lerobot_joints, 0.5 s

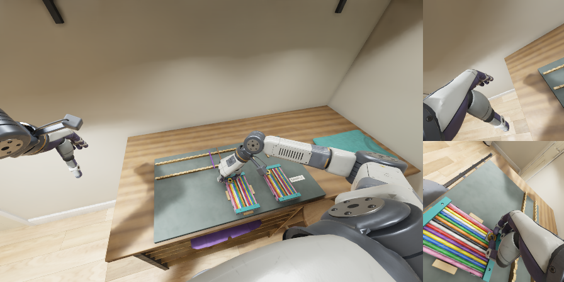R joints 24 65 -44 114 84 -61 -46, 404 -251 834, -2 -10 -99, 19 98 -10, 7, tips 18 31 107, 18 61 108, 6 44 65, -10 42 58, -22 41 53. L joints 89 55 -80 118 61 -82 64, 545 201 1070, 0 0 -100, -100 0 0, 96, tips 15 12 123, 21 -106 124, 4 -106 125, -13 -107 122, -28 -104 102. Torso joints 717. Base. Camera 122 -34 1431, 64 -30 -71, -42 -91 0
{"right_j1.pos": 24.4, "right_j2.pos": 64.6, "right_j3.pos": -44.3, "right_j4.pos": 113.6, "right_j5.pos": 83.7, "right_j6.pos": -61.2, "right_j7.pos": -46.0, "right_grip.pos": 7, "right_thumb_x.pos": 17.5, "right_thumb_y.pos": 30.9, "right_thumb_z.pos": 106.7, "right_index_x.pos": 17.9, "right_index_y.pos": 61.0, "right_index_z.pos": 108.3, "right_middle_x.pos": 6.1, "right_middle_y.pos": 44.4, "right_middle_z.pos": 65.1, "right_ring_x.pos": -10.2, "right_ring_y.pos": 42.3, "right_ring_z.pos": 58.2, "right_little_x.pos": -21.5, "right_little_y.pos": 40.9, "right_little_z.pos": 52.6, "left_j1.pos": 88.5, "left_j2.pos": 54.5, "left_j3.pos": -79.6, "left_j4.pos": 118.1, "left_j5.pos": 60.5, "left_j6.pos": -81.7, "left_j7.pos": 63.8, "left_grip.pos": 100, "left_thumb_x.pos": 15.1, "left_thumb_y.pos": 12.0, "left_thumb_z.pos": 123.1, "left_index_x.pos": 21.1, "left_index_y.pos": -105.6, "left_index_z.pos": 124.2, "left_middle_x.pos": 4.0, "left_middle_y.pos": -106.2, "left_middle_z.pos": 125.3, "left_ring_x.pos": -12.5, "left_ring_y.pos": -106.9, "left_ring_z.pos": 121.5, "left_little_x.pos": -28.1, "left_little_y.pos": -104.4, "left_little_z.pos": 102.2, "t1.pos": 717.0, "forward.pos": 0.0, "left.pos": 0.0, "turn_left.pos": 0.0}

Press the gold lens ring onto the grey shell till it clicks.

{"right_j1.pos": 23.7, "right_j2.pos": 63.0, "right_j3.pos": -45.2, "right_j4.pos": 111.2, "right_j5.pos": 82.9, "right_j6.pos": -60.5, "right_j7.pos": -47.5, "right_grip.pos": 0, "right_thumb_x.pos": 20.7, "right_thumb_y.pos": 53.9, "right_thumb_z.pos": 92.5, "right_index_x.pos": 22.9, "right_index_y.pos": 38.0, "right_index_z.pos": 92.3, "right_middle_x.pos": 6.1, "right_middle_y.pos": 44.9, "right_middle_z.pos": 63.4, "right_ring_x.pos": -10.3, "right_ring_y.pos": 42.9, "right_ring_z.pos": 57.1, "right_little_x.pos": -21.5, "right_little_y.pos": 41.9, "right_little_z.pos": 51.6, "left_j1.pos": 88.5, "left_j2.pos": 54.1, "left_j3.pos": -79.7, "left_j4.pos": 117.3, "left_j5.pos": 60.6, "left_j6.pos": -81.6, "left_j7.pos": 63.4, "left_grip.pos": 100, "left_thumb_x.pos": 15.1, "left_thumb_y.pos": 12.0, "left_thumb_z.pos": 123.1, "left_index_x.pos": 21.1, "left_index_y.pos": -105.6, "left_index_z.pos": 124.2, "left_middle_x.pos": 4.0, "left_middle_y.pos": -106.2, "left_middle_z.pos": 125.3, "left_ring_x.pos": -12.5, "left_ring_y.pos": -106.9, "left_ring_z.pos": 121.5, "left_little_x.pos": -28.1, "left_little_y.pos": -104.4, "left_little_z.pos": 102.2, "t1.pos": 716.0, "forward.pos": 0.0, "left.pos": 0.0, "turn_left.pos": 0.0}
